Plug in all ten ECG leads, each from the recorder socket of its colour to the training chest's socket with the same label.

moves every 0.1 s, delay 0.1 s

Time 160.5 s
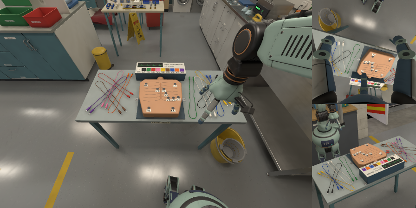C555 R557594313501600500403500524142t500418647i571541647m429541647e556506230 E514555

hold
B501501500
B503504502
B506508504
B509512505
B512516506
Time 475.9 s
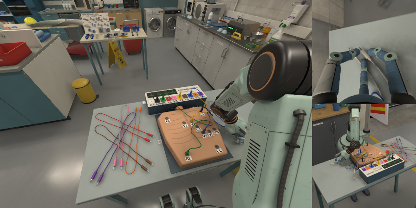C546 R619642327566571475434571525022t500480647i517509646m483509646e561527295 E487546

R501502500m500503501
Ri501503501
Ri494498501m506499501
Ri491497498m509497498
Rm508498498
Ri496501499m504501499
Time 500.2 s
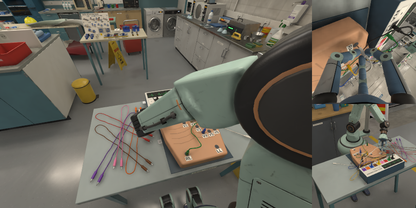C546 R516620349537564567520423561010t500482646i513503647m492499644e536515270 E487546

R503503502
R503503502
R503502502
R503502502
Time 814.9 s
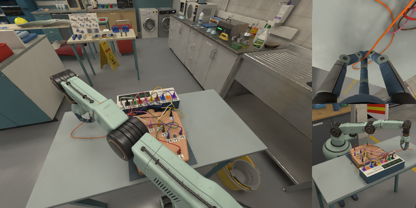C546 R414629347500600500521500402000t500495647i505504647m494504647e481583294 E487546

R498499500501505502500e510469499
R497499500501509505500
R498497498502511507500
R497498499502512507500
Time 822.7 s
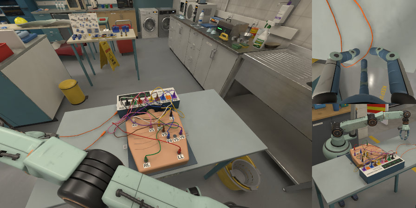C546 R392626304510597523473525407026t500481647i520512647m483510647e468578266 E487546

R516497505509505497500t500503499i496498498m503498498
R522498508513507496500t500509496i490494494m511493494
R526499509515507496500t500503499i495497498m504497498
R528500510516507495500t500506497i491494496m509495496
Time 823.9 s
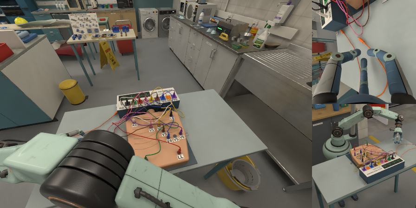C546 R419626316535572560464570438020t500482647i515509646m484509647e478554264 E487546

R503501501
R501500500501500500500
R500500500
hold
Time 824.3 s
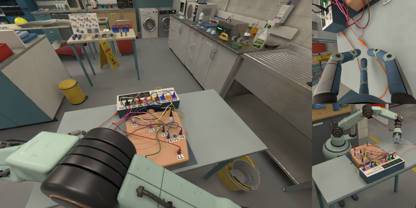C546 R420626316535571561464570439020t500482647i515509646m484509647e479552264 E487546

hold
R503501508
R507503517500499499500
R510507524
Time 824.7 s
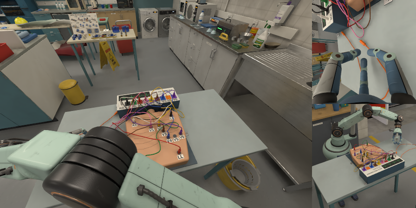C546 R421627318535571561464570439020t500482647i515509646m484509647e479552265 E487546

R511511528500498500500
R510517526500498500500
R509522522500498500500
R506524515
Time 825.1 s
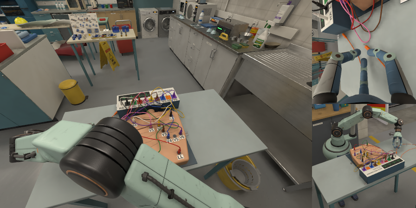C546 R425633329534571562466571438020t500482647i515509646m484509647e481553270 E487546

R504523508500499500500
R502519504
R501513503
R501506501
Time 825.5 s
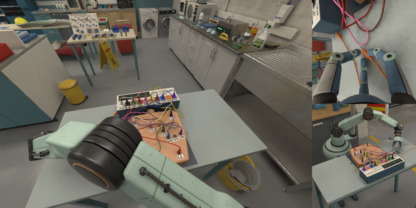C546 R427642333533571562467571437020t500482647i515509646m484509647e480556273 E487546

hold
Ri501502501m500503500
hold
Ri494498500m506499500
R500502500i491496498m510497497
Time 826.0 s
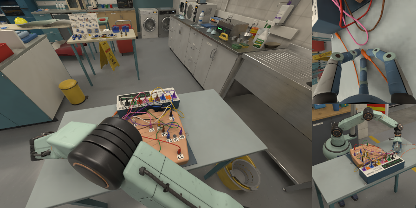C546 R427642333533571562467571437018t500482647i515507646m485507646e480557274 E487546

Ri492497497m509497497
Ri495500498m505500498
Rm505501498
Ri495501499m504502499
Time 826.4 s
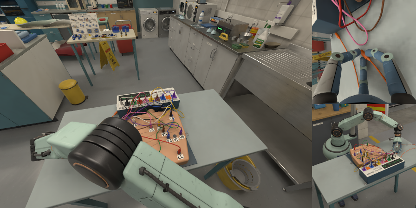C546 R427643333533571562467571437013t500482647i512505645m488505646e480557274 E487546

hold
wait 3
R500496500
R500492500
R500493500m505500498
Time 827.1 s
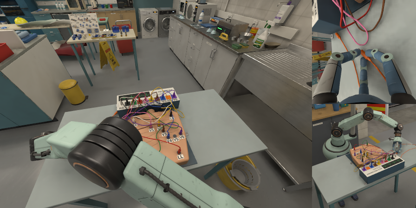C546 R427641333533571562467570437014t500482647i511506646m488506646e480557273 E487546

Ri495499498
hold
hold
Ri484491491m517491491
Ri483491490m518491490
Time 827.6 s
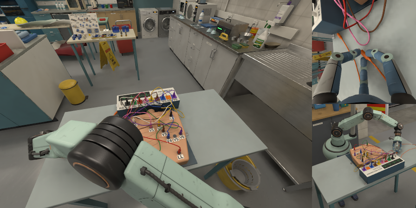C546 R427640333533571562467570437014t500482647i511506646m488506646e480556273 E487546

Ri484493491m517493491
Ri485498492m516499493
Rm515500494
hold
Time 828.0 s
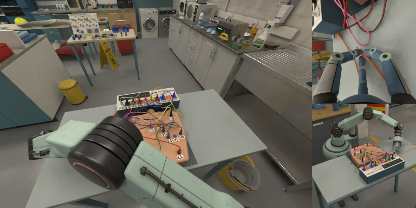C546 R427640333533571562467570437010t500482646i511501645m489500645e480556273 E487546

hold
hold
hold
R501493499
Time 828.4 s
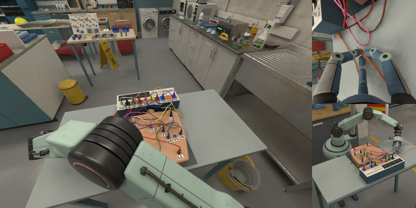C546 R427640333533571562467571437010t500482646i511501645m489501645e480556273 E487546

R503486498499501500500
R507480496496503502500
R510477495493506504500
R516472494490509506500
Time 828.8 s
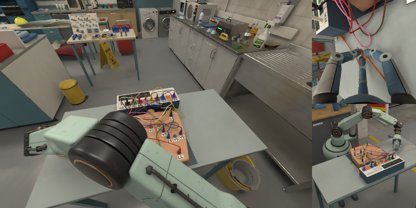C546 R429634332533574558464567436010t500482646i511501645m489501645e483552273 E487546

R520470493488511507500
R524471492488512508500
R526473492488512509500
R528474492488512510500
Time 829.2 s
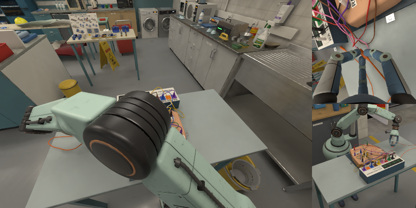C546 R438622328532586540446551433010t500482646i511501645m489501645e493541274 E487546

R530475492488512510500
R532478493489512510500
R533480493490511510500
R534482493490511511500
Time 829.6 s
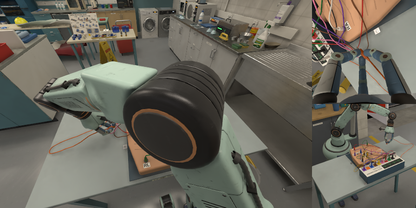C546 R451612324523595520428530437010t500482646i511501645m489501645e509528275 E487546

R535484494490512511500
R537486494491512512500
R537488494492512512500
R539490495492512512500
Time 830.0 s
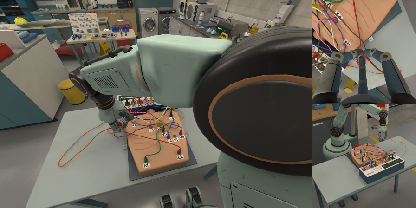C546 R466606321507600504415508448010t500482646i511501645m489501645e527518271 E487546

R539492495492511513500
R539493496493511513500
R539495496494512513500
R539497496495512513500
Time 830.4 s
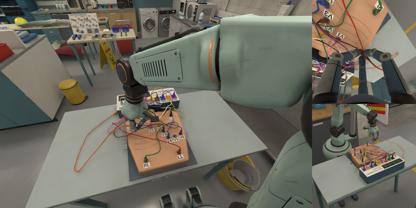C546 R482602318487599494408485464010t500482646i511501645m489501645e543512263 E487546

R540499496495511513500
R540500496496511513500
R540502497496511514500
R540504497497511514500
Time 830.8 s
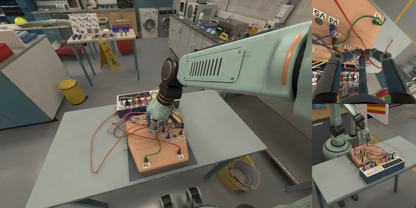C546 R499602316465593491409464482010t500482646i511501645m489501645e553509251 E487546

R539505497498511514500
R539507497498512514500
R539508498499512514500
R538510499500511513500
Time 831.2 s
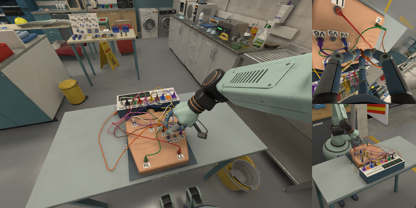C546 R516604315444583496417444498010t500482646i511501645m489501645e551508243 E487546

R538512499500511513500
R534512499500510512500
R528512499501509511500
R520511499501506507500
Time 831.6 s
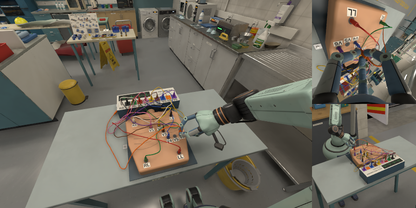C546 R531609315429570507431428510010t500482646i511501645m489501645e548509249 E487546

R514510499500503504500
R508508499
R505506500
R502503500500500499500
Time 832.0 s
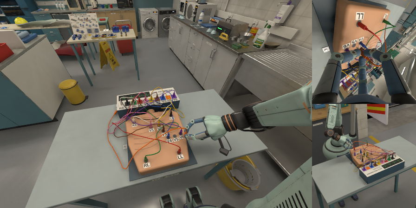C546 R536612315425565510436424513010t500482646i511501645m489501645e551510256 E487546

hold
hold
hold
hold
R497505502501500500500
